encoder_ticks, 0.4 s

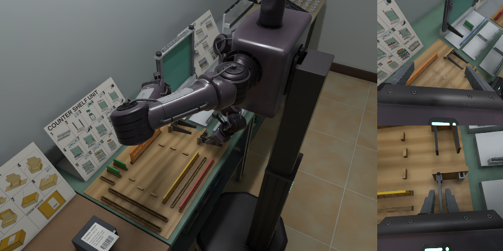R joints 54 12 -138 102 -18 -81 156, 253 -48 49, 60 0 -80, 0 -100 -1, 22. L joints 93 65 -119 132 -26 -20 88, 421 91 304, 41 -51 -76, -78 -63 0, 110. Torso joints 887. Base. Camera -177 904 1137, 36 -63 -69, -87 -50 0
2662,2180,472,3214,1839,1122,3822,22,3105,2790,698,3548,1749,1820,3053,110,887,0,0,2048

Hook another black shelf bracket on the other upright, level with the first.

2658,2190,466,3213,1908,1125,3756,0,3104,2790,697,3548,1749,1820,3052,110,888,0,0,2048
